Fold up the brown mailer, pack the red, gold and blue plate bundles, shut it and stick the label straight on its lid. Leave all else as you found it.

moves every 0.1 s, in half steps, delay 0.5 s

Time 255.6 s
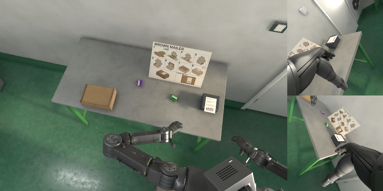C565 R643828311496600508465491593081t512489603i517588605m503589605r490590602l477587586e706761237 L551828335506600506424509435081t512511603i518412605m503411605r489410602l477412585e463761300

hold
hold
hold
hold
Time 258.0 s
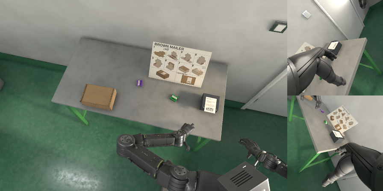C565 R651828308497600508465491593081t512489603i517588605m503589605r490590602l477587586e713761234 L572827338508598518432519429060t512497604i520424605m505424605r492467555l482467550e481775306

L587538551550472471500t499500500i500501500m500501500r500500501l500500501e607596461
L567552547549476468500t500492499i500504500m500503499r500500499l500500499
L551566545551478467500t500501500i500501500m500501500r500501500l500500499
L538576542552482465500t501494499i500504499m500505499r500500499
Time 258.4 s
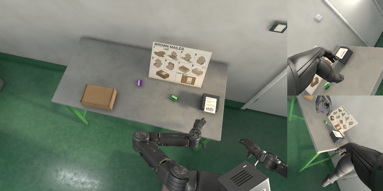C565 R651828308496600508465491593081t512489603i517588605m503589605r490590602l477587586e713761234 L589826347510593536446536424047t513490604i520430605m505430605r492467555l482467550e496788312

L531580544547488468500t500502500i500501500m500501500r500500501l500500501
L527572553536494478500
L521556553523498485500
L511534540i500499500
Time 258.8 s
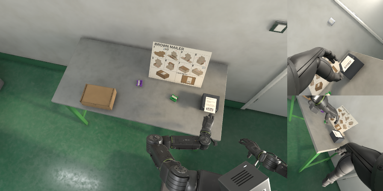C565 R651828308496600508465491593081t512489603i517588605m503589605r490590602l477587586e713761234 L605831358515576563468564430036t512484604i520435605m505435605r492466555l482467550e517805307

L503516521m500499500
hold
hold
hold
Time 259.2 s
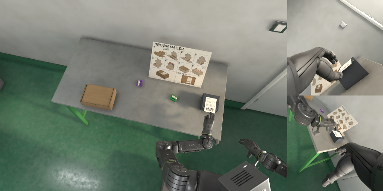C565 R651828308496600508465491593081t512489603i517588605m503589605r490590602l477587586e713761234 L610841365520558579484582444034t513483604i520437605m505437605r492466556l482467550e527810303

hold
hold
hold
L497500500
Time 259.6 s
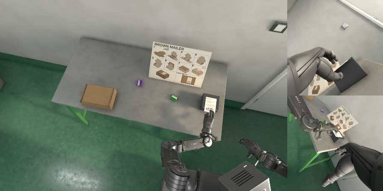C565 R651828308496600508465491593081t512489603i517588605m503589605r490590602l477587586e713761234 L612845370522553582487585449036t512485604i520436605m505436605r492466556l482467550e533810303

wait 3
L500500516500498500500t500496500i500504500m500504500
L503500531i500505500
L505500541t500496500m500505500e529486518
L508498540t500496500i500505500m500505500
L504496529i500505500m500504500
Lt500497500i500505500m500505500
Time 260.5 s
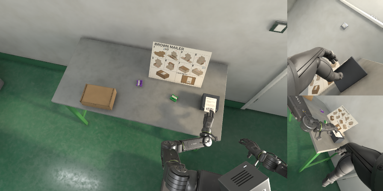C565 R651828308496600508465491593081t512489603i517588605m503589605r490590602l477587586e713761234 L612846371522553582487585449036t512485604i520436605m505436605r492466556l482467550e533810304

Lt500497500i500505500m500505500
Lt500497500i500505500
L498500499t500496500i500505500m500505500
Li500505500m500505500
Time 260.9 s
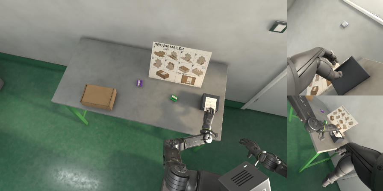C565 R651828308496600508465491593081t512489603i517588605m503589605r490590602l477587586e713761234 L613846377521553582487585448024t513479604i520443605m505443605r492466556l482467550e537808306

Lt500496500i500505500m500505500
Lt500496500i500505500m500505500
Lt500496500i500505500m500505500
Lt500496500i500505500m500505500
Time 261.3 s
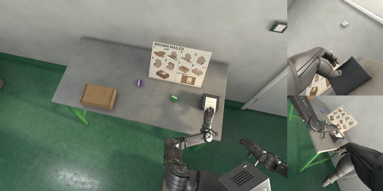C565 R651828308496600508465491593081t512489603i517588605m503589605r490590602l477587586e713761234 L613846378521553582487585448015t513476604i520449605m505448605r492466556l482467550e538808307

Lt500496500i500502500m500504500
L497496500t500495500i500501499m500500499
L499484504t500497499i499505498m500503498
L499470507t501491497i499506498m499506497r500500498l500500498
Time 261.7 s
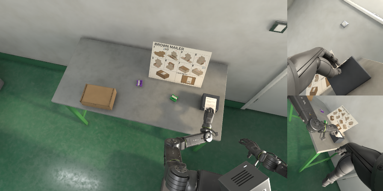C565 R651828308496600508465491593081t512489603i517588605m503589605r490590602l477587586e713761234 L614846378521553582487585448005t513472604i520454606m505454605r492466556l482467550e538808306

L501456508t501486495i498508497m499507497l501500498
L501446508t501485494m499506497r500500497
L499432502t501485495m500505498l501499498
L495422493m500506497r500500498l501500498
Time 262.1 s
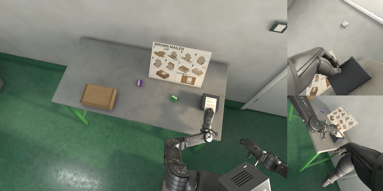C565 R651828308496600508465491593081t512489603i517588605m503589605r490590602l477587586e713761234 L614845378521553582487585448002t513470605i520457606m506455605r492466556l482467550e537808307

L486412483t502486495r500500498e455486514
L470412473r500500498l500500498e440484513
L439426458502504501500r500500498l500500498
L409448446502506501500
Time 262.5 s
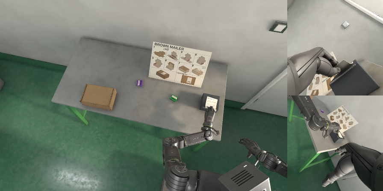C565 R651828308496600508465491593081t512489603i517588605m503589605r490590602l477587586e713761234 L614838379521554582487584448000t512468604i519461605m505459604r492466553l483467548e534807308

L384466436501508498500m498507496r500500498l500500498
L371478433501510498500
L367482432501510498500e360456463
L367486432500510500500i499504498r500499498l500499499e364442461
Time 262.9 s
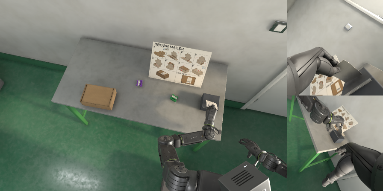C565 R651828308496600508465491593081t512489603i517588605m503589605r490590602l477587586e713761234 L610825376521554582487584448000t512468604i519461605m506459604r492466551l483467546e525805310

L367488432500510500500e368432456
L376488434500508500500e380426453
L408490451501506498500
L446494471i499503499r499499499l500499499
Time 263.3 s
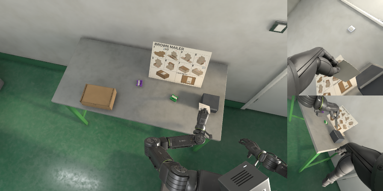C565 R651828308496600508465491593081t512489603i517588605m503589605r490590602l477587586e713761234 L592820366525553581484585449000t512468604i519460605m504459604r492466549l482467544e503800305

hold
hold
hold
hold
